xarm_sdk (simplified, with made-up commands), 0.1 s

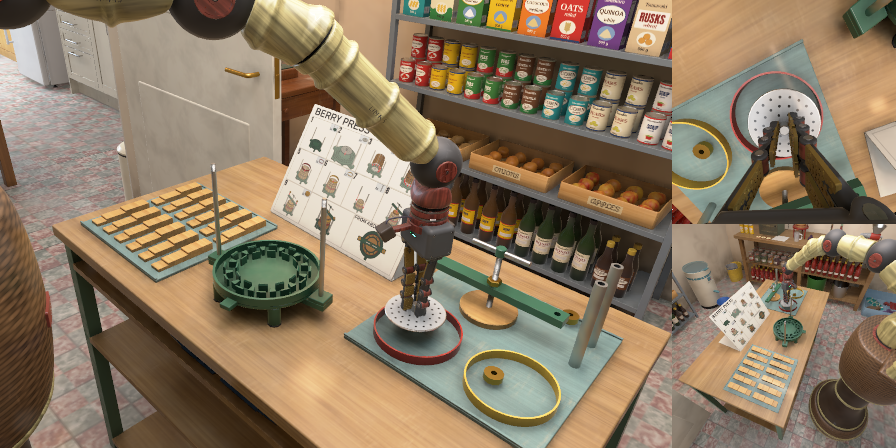R 801 -102 73, 1 0 -100, 0 100 0, 14. Base. Camera 314 -773 678, 37 79 -48, 91 -40 4
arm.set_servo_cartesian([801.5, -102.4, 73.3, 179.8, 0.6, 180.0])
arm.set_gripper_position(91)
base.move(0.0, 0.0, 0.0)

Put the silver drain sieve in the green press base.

arm.set_servo_cartesian([794.9, -55.7, 104.4, 179.8, 0.3, 180.0])
arm.set_gripper_position(0)
